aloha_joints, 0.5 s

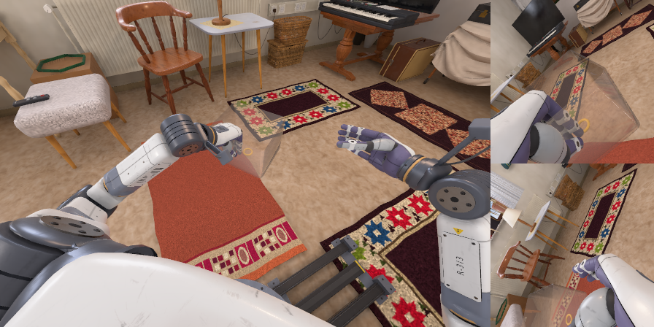R joints 23 28 -12 126 -123 61 -87, 523 -68 761, 10 99 -9, 94 -12 -31, 96, tips 15 -12 123, 21 106 124, 4 106 125, -13 107 122, -28 104 102. L joints 18 48 -16 137 36 -78 31, 482 207 637, 25 -8 -97, -93 27 -26, 0, tips 15 -38 124, 22 -51 126, 3 -49 125, -12 -47 122, -27 -48 109. Torso joints 350. Head 22 50. Camera 121 29 1057, 59 24 -77, 38 -93 0
[0.312, 0.835, -0.288, 2.390, 0.633, -1.355, 0.539, 0.00, 0.015, -0.038, 0.124, 0.022, -0.051, 0.126, 0.003, -0.049, 0.125, -0.012, -0.047, 0.122, -0.027, -0.048, 0.109, 0.397, 0.485, -0.212, 2.201, -2.140, 1.070, -1.515, 1.00, 0.015, -0.012, 0.123, 0.021, 0.106, 0.124, 0.004, 0.106, 0.125, -0.013, 0.107, 0.122, -0.028, 0.104, 0.102, 0.350, 0.387, 0.874]

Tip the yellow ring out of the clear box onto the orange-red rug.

[0.304, 0.836, -0.288, 2.392, 0.625, -1.346, 0.540, 0.00, 0.014, -0.068, 0.109, 0.019, -0.032, 0.117, 0.005, -0.042, 0.121, -0.012, -0.043, 0.120, -0.027, -0.048, 0.108, 0.394, 0.486, -0.214, 2.199, -2.140, 1.066, -1.518, 1.00, 0.015, -0.012, 0.123, 0.021, 0.106, 0.124, 0.004, 0.106, 0.125, -0.013, 0.107, 0.122, -0.028, 0.104, 0.102, 0.307, 0.387, 0.874]
